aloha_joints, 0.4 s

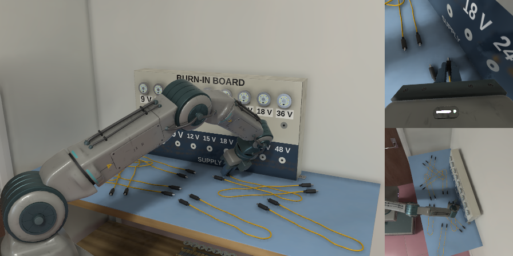R joints 20 61 21 64 26 58 -101, 742 28 16, 14 63 -76, 97 -23 0, 11. Torso joints 430. Base. Camera -253 -696 545, 72 63 -29, 66 -75 -2
[0.357, 1.057, 0.369, 1.116, 0.457, 1.011, -1.764, 0.10, 0.430, 0.000, 0.000, 0.000]

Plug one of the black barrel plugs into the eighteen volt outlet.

[0.379, 0.905, 0.368, 1.310, 0.521, 0.867, -1.660, 0.00, 0.430, 0.000, 0.000, 0.000]
